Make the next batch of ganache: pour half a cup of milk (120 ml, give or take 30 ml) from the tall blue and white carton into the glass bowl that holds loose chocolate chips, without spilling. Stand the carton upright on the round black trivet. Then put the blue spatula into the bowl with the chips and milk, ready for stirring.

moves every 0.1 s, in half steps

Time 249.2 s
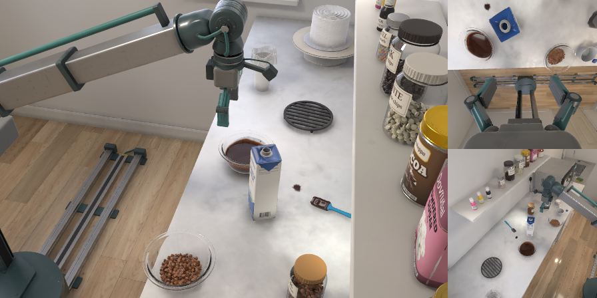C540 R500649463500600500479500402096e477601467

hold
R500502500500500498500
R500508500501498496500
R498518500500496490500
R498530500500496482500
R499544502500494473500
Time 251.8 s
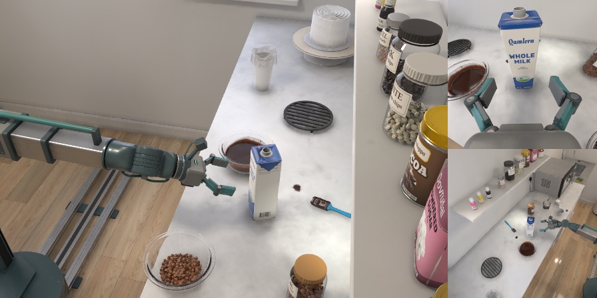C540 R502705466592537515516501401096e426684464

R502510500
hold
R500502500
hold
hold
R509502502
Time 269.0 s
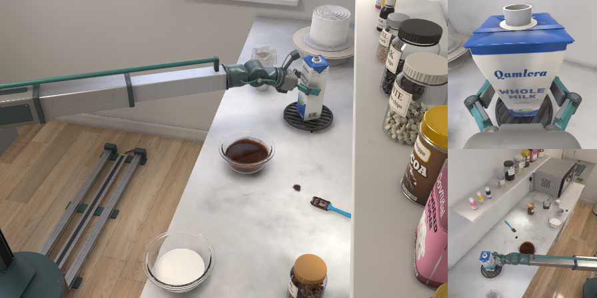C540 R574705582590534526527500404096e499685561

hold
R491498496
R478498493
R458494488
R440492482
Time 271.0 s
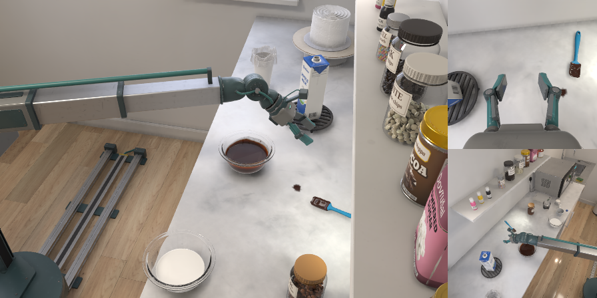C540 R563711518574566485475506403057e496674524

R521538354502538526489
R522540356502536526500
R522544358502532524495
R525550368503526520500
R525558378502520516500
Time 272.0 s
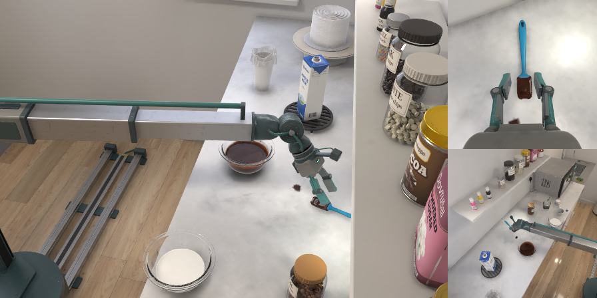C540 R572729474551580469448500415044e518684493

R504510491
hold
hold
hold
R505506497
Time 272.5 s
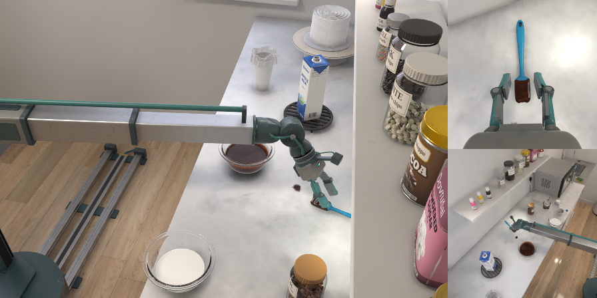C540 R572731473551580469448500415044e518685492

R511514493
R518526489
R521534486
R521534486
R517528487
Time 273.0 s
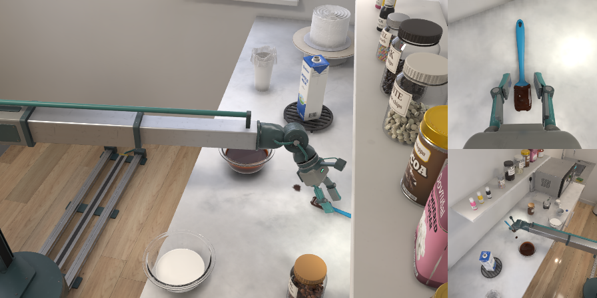C540 R576735471551580468448500415044e521689490

R511518493
R505510497
hold
R502502500500500500460
R502502500500500500490
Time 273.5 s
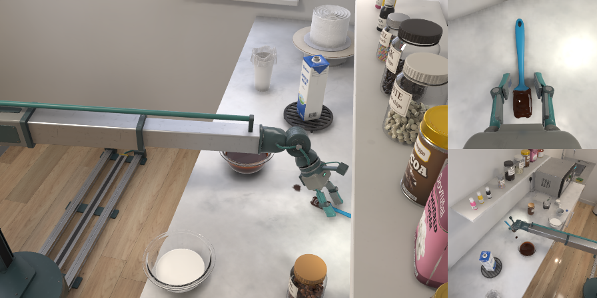C540 R577737470551580468448500415044e523691489

R502502500500500500490
R500502500500500500460
R500504500500500500464
hold
hold
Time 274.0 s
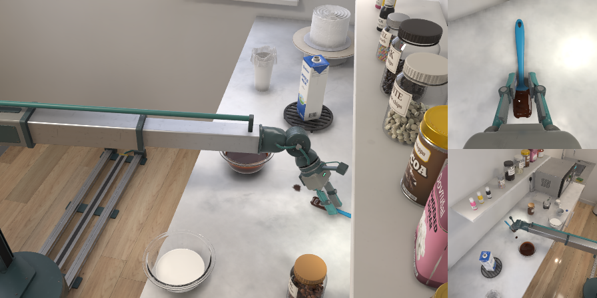C540 R577737470552580468448500415017e523691489

hold
hold
hold
hold
hold
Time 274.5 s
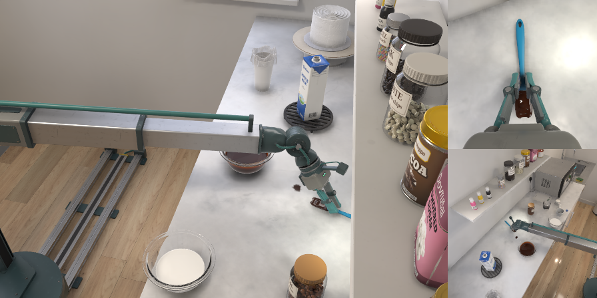C540 R577737470552580468448500415011e523691489

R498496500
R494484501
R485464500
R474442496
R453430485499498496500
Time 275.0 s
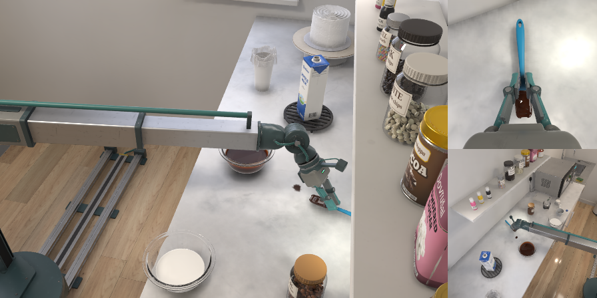C540 R575733470551580468448500415011e521687489

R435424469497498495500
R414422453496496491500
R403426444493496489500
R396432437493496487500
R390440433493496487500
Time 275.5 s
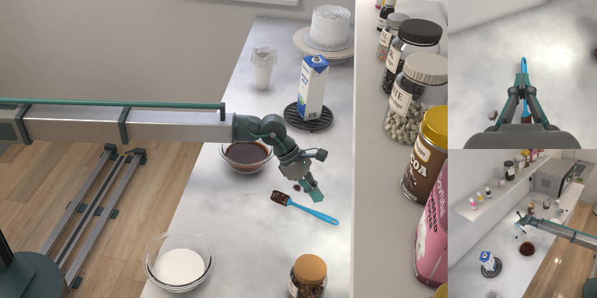C540 R559718461557576467450500414000e502676482

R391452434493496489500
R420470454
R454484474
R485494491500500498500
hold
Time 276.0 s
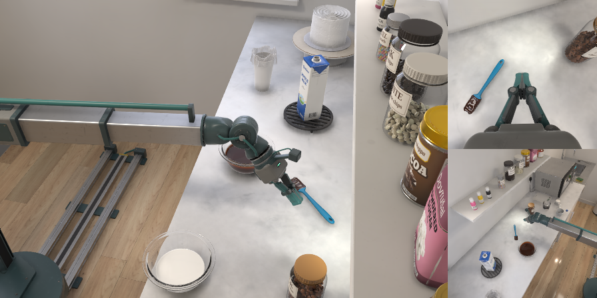C540 R545712453561572466451500413000e485672475

hold
R501502504502502501510
R505506511503506503513
R510512522507510504500
R514518532510516508526
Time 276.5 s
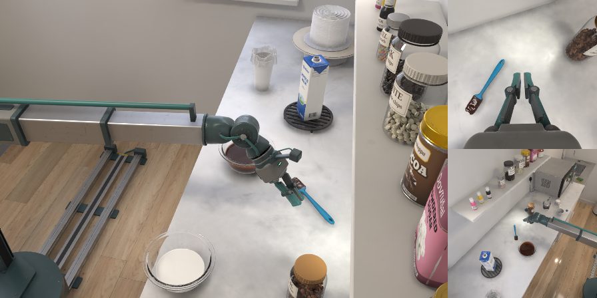C540 R545712454559573466449501414012e487672477

R519526545515522511500
R526532553518528514524
R530538563520532516500
R533540568523536517500
R532542572525536518500
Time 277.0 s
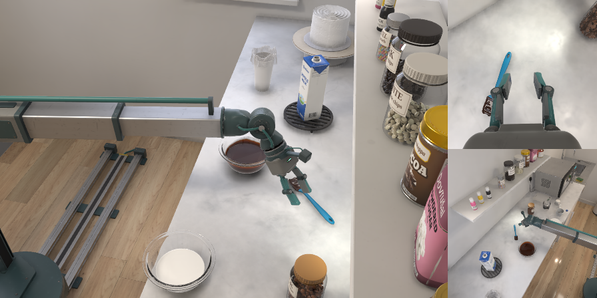C540 R550719465546582466434506425044e499673486

R532544572525538518500
R532546572525536518500
R533546568523536517500
R531544558520532516500
R527542549518526514500
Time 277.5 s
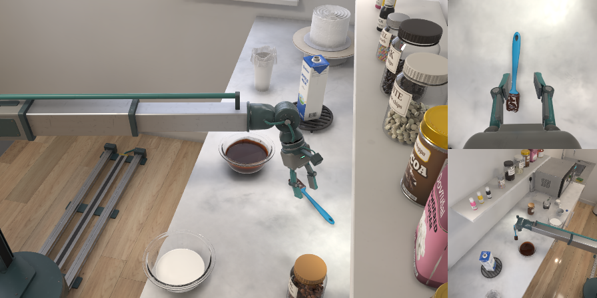C540 R557727478528591471417508445044e516676495

R522544532513518511500
R518546514508512506500
R513544501505506503500
R509536496
R505522495
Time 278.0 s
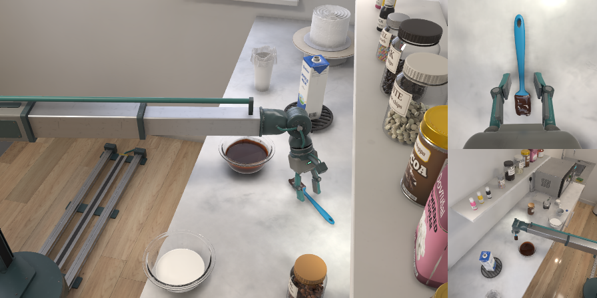C540 R560736482521594474412507453044e523682497

R503512495
hold
R501504498500500500460
R501504498500500500460
R502504500500500500460
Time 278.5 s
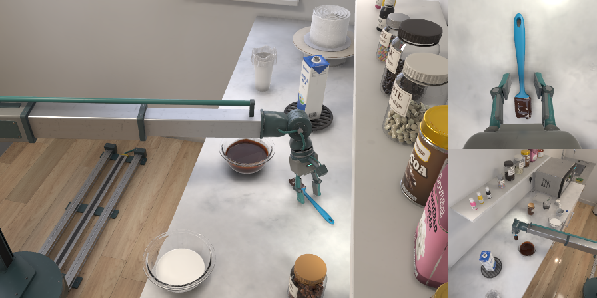C540 R560737482521594475412507453044e524683497

hold
R502504500500500498460
hold
hold
hold
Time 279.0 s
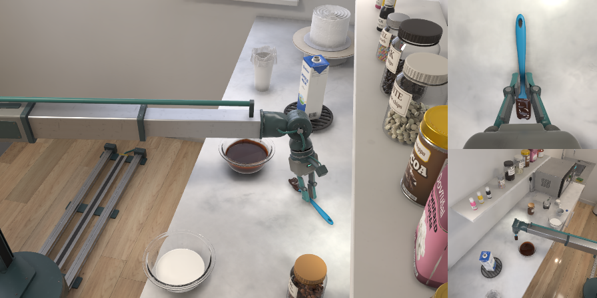C540 R560737481521594474412507453011e523683496

hold
hold
R498494500
R496480501
R491460498500498500500
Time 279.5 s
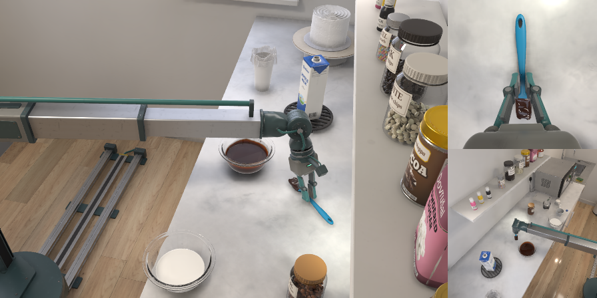C540 R560736481521594474412507453011e523683497

R484440492
R468430473497494497500
R455430451495490495500
R437430429492486492500
R425430416489482490500
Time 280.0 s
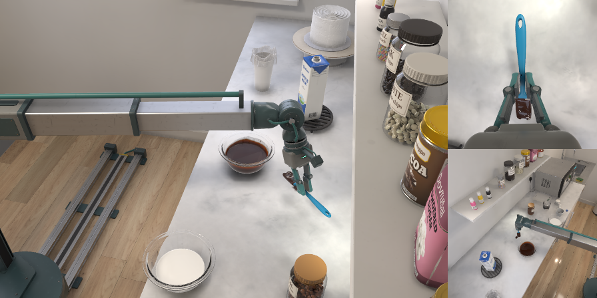C540 R554724475525593473414508449011e515672492

R417432405489480488500
R409436401487478489500
R404444402487478489500
R400452403487478489500
R392460407487480489500
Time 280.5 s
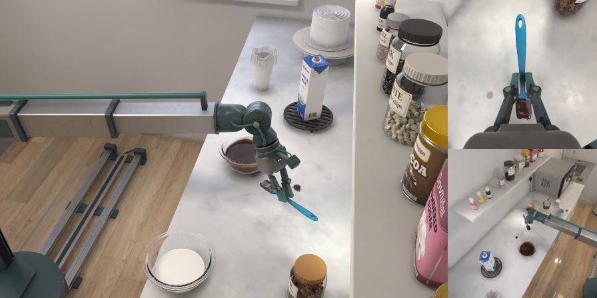C540 R536712456536589470423510437011e491664476

R388470408486480487500
R385476409486480487500
R383480412489478488500
R381482412489478488500
R379484413489478488500
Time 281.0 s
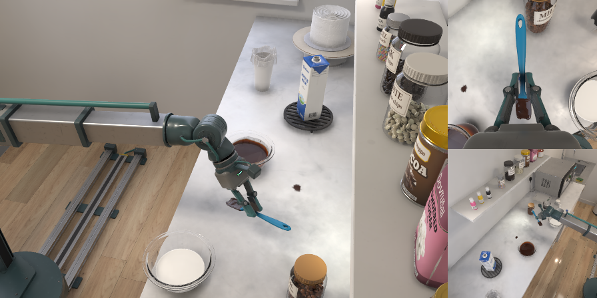C540 R514707438547583469434510425011e462662461

R379484413487480489500
R379484413487480489500
R384486416487480489500
R389490418489480488500
R403496427489484490500
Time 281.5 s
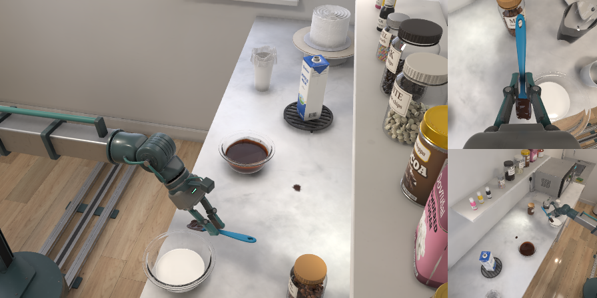C540 R490704421558576470447508416011e434664447

R419502438492486492500
R441506453492490494500
R458506465
R476504479498496499500
hold
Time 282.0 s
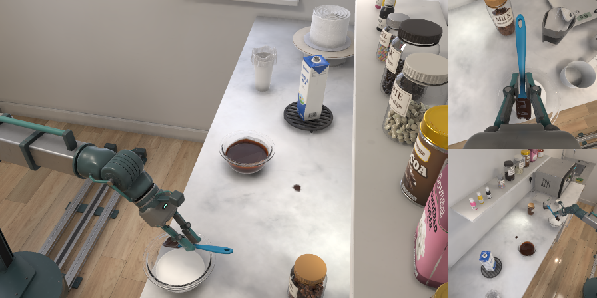C540 R478704412563572471453506412011e419666439

hold
hold
hold
R500510500
R500520500
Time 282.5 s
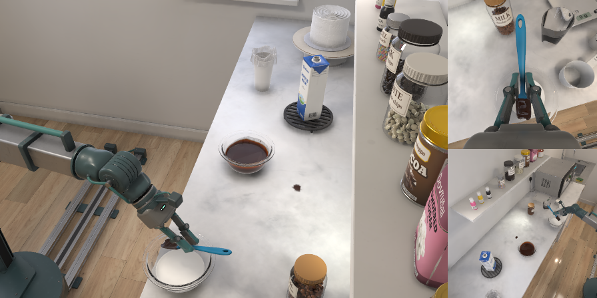C540 R478705412563572472454506412011e419666438

R500540500
R500556500
R500566500
R502566500
R502560500
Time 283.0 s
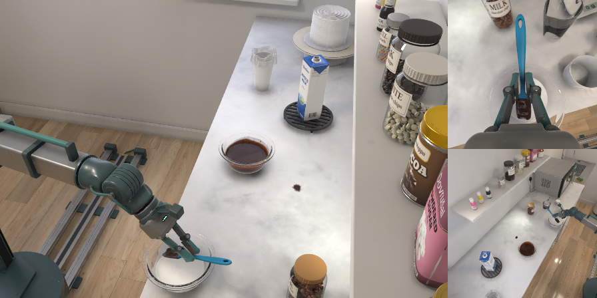C540 R478715411563572472454506412011e419675438

R502550500
R502538500
R502526500
R502514500
hold
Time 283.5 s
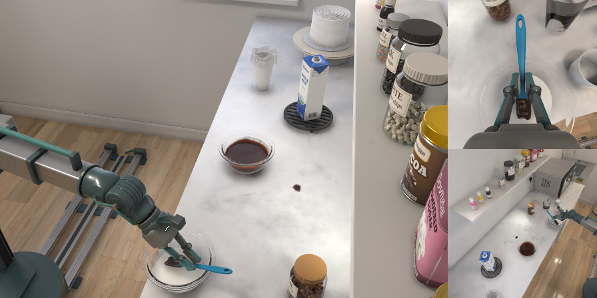C540 R478722411563572472454506412011e420681438

hold
hold
hold
hold
R500500500500500500525
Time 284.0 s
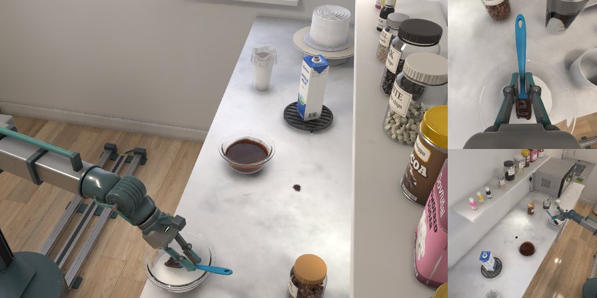C540 R478723411563572472454506412011e420682438

hold
hold
hold
hold
hold
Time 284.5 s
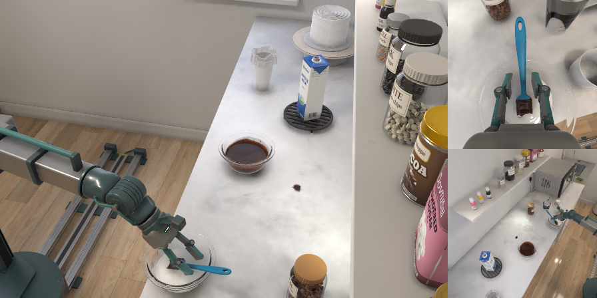C540 R478723411563572472454506412036e420682438

hold
R496494501
R491486504
R481468507
R470452512500500500518
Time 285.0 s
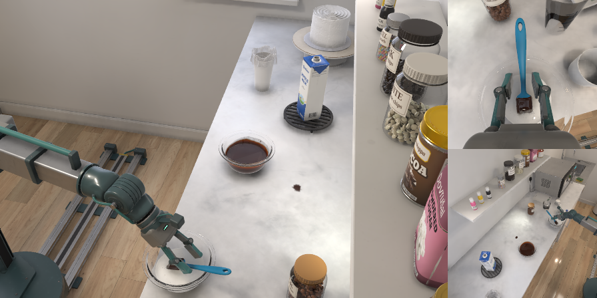C540 R477721412563572472454506412036e418680439

R459430518501500504500
R448412523504500509540
R443400527506500515500
R439394528507498519540
R445402526507498519500
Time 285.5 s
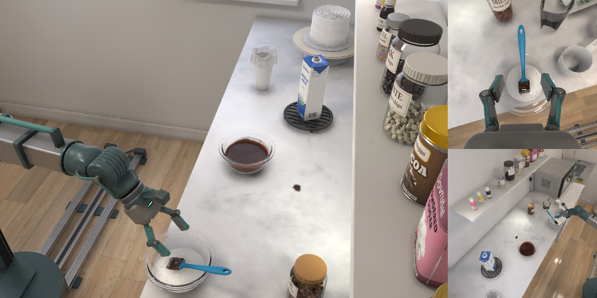C540 R467704416559577474453506412077e412664442

R452414522506498517519
R463436517503500514500
R474454511502500510500
R483472506
hold
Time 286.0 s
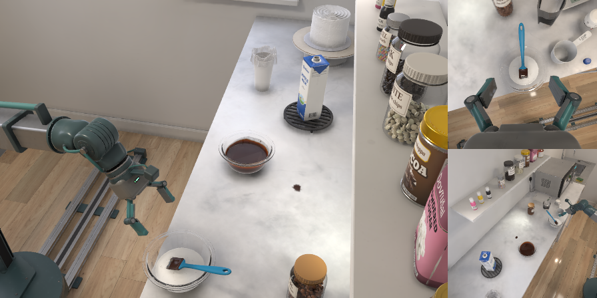C540 R460691420552582476453504412096e409650443

hold
hold
hold
hold
hold
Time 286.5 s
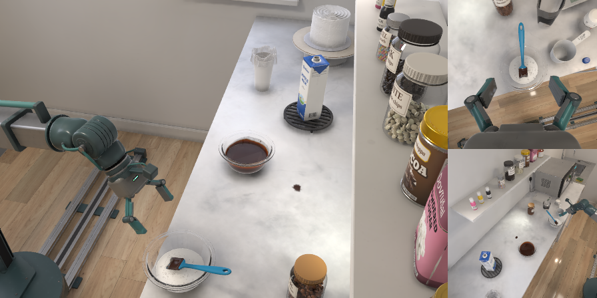C540 R460690420551582476453504412096e408649443

hold
hold
hold
hold
hold
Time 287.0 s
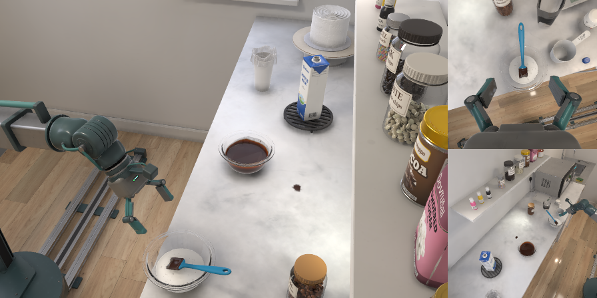C540 R460690420551582476453504412096e408649444

hold
hold
hold
hold
hold
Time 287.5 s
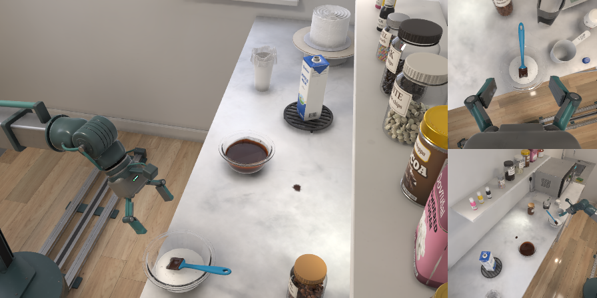C540 R460690420551582476453504412096e408649444

hold
